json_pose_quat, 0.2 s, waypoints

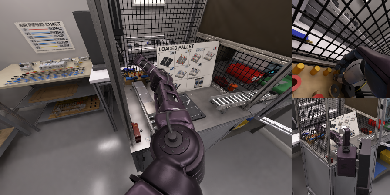R 475 -720 54, 6 -27 -96, 19 -94 27, 7, tips 12 27 105, 20 47 105, 5 46 106, -9 34 55, -18 33 50. Base. Head -60 43. Camera 92 -76 449, 36 -63 -68, -87 -50 0
{"arm": {"position": [0.475, -0.720, 0.054], "rotation": [0.137, 0.985, 0.099, 0.015], "gripper": 0.007, "thumb": [0.012, 0.027, 0.105], "index": [0.020, 0.047, 0.105], "middle": [0.005, 0.046, 0.106], "ring": [-0.009, 0.034, 0.055], "little": [-0.018, 0.033, 0.050]}, "base": [0.000, 0.000, 0.000], "head": [-1.050, 0.751]}

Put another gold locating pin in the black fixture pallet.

{"arm": {"gripper": 0.000, "thumb": [0.013, 0.037, 0.103], "index": [0.019, 0.043, 0.104], "middle": [0.005, 0.047, 0.105], "ring": [-0.009, 0.034, 0.053], "little": [-0.018, 0.033, 0.049]}}
